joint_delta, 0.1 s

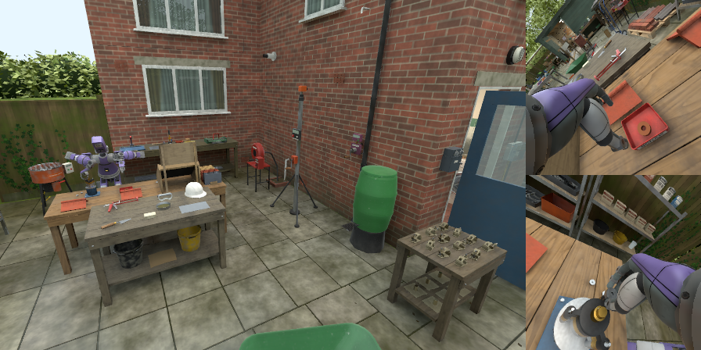R joints 153 25 -118 96 107 -110 164, 493 -177 976, 0 0 -100, -25 -97 0, 20, tips 14 29 124, 24 64 125, 6 64 125, -10 41 58. L joints 138 66 -87 127 69 -85 60, 495 232 1003, 3 9 -100, -100 -1 -3, 49, tips 15 -3 124, 15 -90 125, 6 -44 74, -10 -40 66. Torso joints 336. Base. Camera 4045 544 2097, -85 40 -34, 42 91 1

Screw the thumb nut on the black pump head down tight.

R518525502579425536395503t500498500i500502500m500502500r500500500 L500501500501500500500500t500500500i500500500m500500500r500500500 B500500500
